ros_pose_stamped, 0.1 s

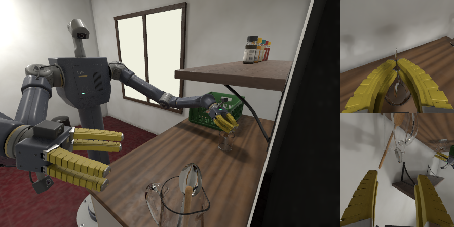R 852 -331 297, 72 65 -26, -67 74 0, 91. L 928 286 133, 82 -40 -40, -39 -91 10, 1. Camera 1106 -471 502, -57 73 -37, 79 62 0
right_pose: {position: {x: 0.8515, y: -0.3314, z: 0.2975}, orientation: {x: -0.285, y: 0.741, z: 0.218, w: 0.568}}
right_gripper: {position: 0.0912}
left_pose: {position: {x: 0.9277, y: 0.2862, z: 0.1333}, orientation: {x: 0.824, y: -0.143, z: 0.526, w: 0.151}}
left_gripper: {position: 0.0009}

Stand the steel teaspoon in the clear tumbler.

right_pose: {position: {x: 0.8514, y: -0.3316, z: 0.2975}, orientation: {x: -0.285, y: 0.741, z: 0.218, w: 0.568}}
right_gripper: {position: 0.0906}
left_pose: {position: {x: 0.9253, y: 0.2889, z: 0.1162}, orientation: {x: 0.825, y: -0.143, z: 0.526, w: 0.150}}
left_gripper: {position: 0.0000}
